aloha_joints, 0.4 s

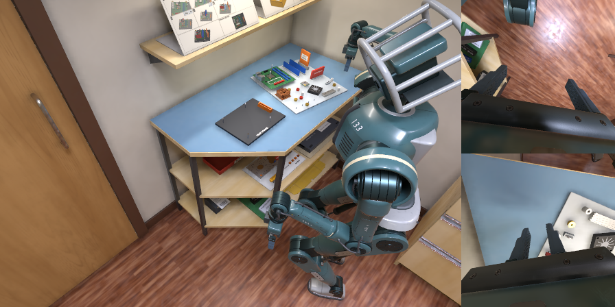R joints 76 122 -84 82 -82 85 146, 126 -710 886, 1 0 -100, 11 99 0, 30. L joints -11 -2 1 126 -2 -115 -2, 290 229 670, 0 0 -100, 0 100 0, 110. Torso joints 302. Base. Camera 266 787 1697, 23 -64 -73, -95 -31 -2
[-0.195, -0.029, 0.016, 2.200, -0.029, -2.004, -0.034, 1.00, 1.333, 2.128, -1.461, 1.429, -1.429, 1.492, 2.551, 0.28, 0.302, 0.000, 0.000, 0.000]

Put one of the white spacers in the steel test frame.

[-0.195, -0.029, 0.017, 2.200, -0.028, -2.005, -0.034, 1.00, 1.334, 2.129, -1.461, 1.430, -1.429, 1.491, 2.551, 0.28, 0.302, -0.002, -0.007, 0.007]
